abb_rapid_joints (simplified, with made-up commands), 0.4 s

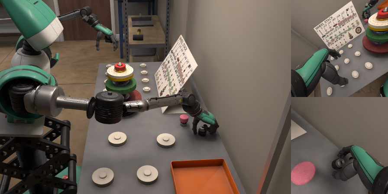R joints 99 25 -101 46 77 -46 33, 767 -225 798, 0 0 -100, 100 -6 0, 56, tips 15 11 124, 24 82 125, 6 83 126, -10 40 66, -21 39 60. L joints 110 106 -75 125 106 -71 9, 408 354 998, -4 -16 -99, -97 26 0, 80, tips 15 1 124, 24 -94 125, 6 -95 125, -10 -40 66, -22 -39 59. Torso joints 167. Base. Camera 299 -1087 1574, 19 82 -53, 97 -22 0
T_ROB_R: MoveAbsJ [99.5,25.1,-101.4,45.7,77.5,-45.9,33.2], v10, fine, tool0;
T_ROB_R: g_MoveTo 56.0;
T_ROB_R: Set_thumb [15.2,11.5,124.1];
T_ROB_R: Set_index [23.7,82.3,125.4];
T_ROB_R: Set_middle [6.3,82.6,125.5];
T_ROB_R: Set_ring [-9.9,40.2,66.2];
T_ROB_R: Set_little [-21.3,39.3,59.5];
T_ROB_L: MoveAbsJ [110.2,106.1,-75.4,125.3,105.8,-70.9,8.9], v10, fine, tool0;
T_ROB_L: g_MoveTo 80.3;
T_ROB_L: Set_thumb [14.9,0.8,124.3];
T_ROB_L: Set_index [24.1,-94.2,125.3];
T_ROB_L: Set_middle [6.0,-94.7,125.0];
T_ROB_L: Set_ring [-9.8,-39.7,65.8];
T_ROB_L: Set_little [-21.5,-39.3,59.3];
Set_torso [167.5];
Set_base [0.0,0.0,0.0];

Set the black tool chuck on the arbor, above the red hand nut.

T_ROB_R: MoveAbsJ [99.5,25.1,-101.4,45.8,77.5,-45.9,33.2], v10, fine, tool0;
T_ROB_R: g_MoveTo 27.8;
T_ROB_R: Set_thumb [15.3,26.0,124.2];
T_ROB_R: Set_index [23.7,67.1,125.5];
T_ROB_R: Set_middle [6.3,67.2,125.6];
T_ROB_R: Set_little [-21.5,39.3,59.2];
T_ROB_L: g_MoveTo 80.2;
T_ROB_L: Set_thumb [15.0,0.8,124.4];
T_ROB_L: Set_index [24.1,-93.8,125.2];
T_ROB_L: Set_middle [6.0,-95.0,124.9];
T_ROB_L: Set_ring [-9.8,-39.9,65.4];
T_ROB_L: Set_little [-21.5,-39.5,59.6];
Set_base [0.1,0.0,0.0];
